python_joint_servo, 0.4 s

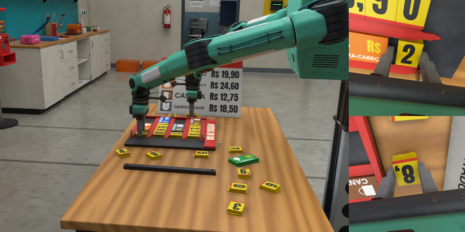R joints 70 52 -102 99 -109 65 -132, 538 -303 891, 0 0 -100, 9 -100 0, 39. L joints 74 0 -106 43 -90 68 -133, 716 6 890, 0 0 -100, -4 100 0, 45. Torso joints 797. Base. Camera 369 1495 1403, 13 -95 -28, -99 -14 1
right.servo_j([1.224, 0.908, -1.785, 1.733, -1.896, 1.134, -2.305])
right.gripper.move(0.039)
left.servo_j([1.292, 0.006, -1.843, 0.746, -1.569, 1.180, -2.326])
left.gripper.move(0.045)
torso.move(0.797)
base.move(0.000, 0.000, 0.000)

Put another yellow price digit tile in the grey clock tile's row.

right.servo_j([1.282, 0.867, -1.750, 1.800, -1.865, 1.233, -2.228])
right.gripper.move(0.029)
left.servo_j([1.362, 0.060, -1.826, 0.865, -1.558, 1.223, -2.192])
left.gripper.move(0.058)
